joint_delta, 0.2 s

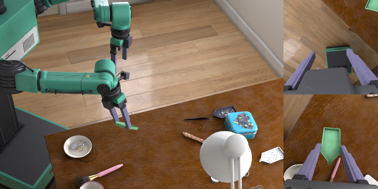R joints 107 19 -110 48 -75 74 -48, 619 -100 101, 29 2 -96, 92 -27 27, 49. L joints 117 24 -98 81 114 -98 56, 512 89 185, 0 0 -100, 0 -100 0, 80. Torso joints 585. Camera 1002 -936 1198, -25 65 -72, 91 41 6

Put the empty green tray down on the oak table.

R453480531444529442517498
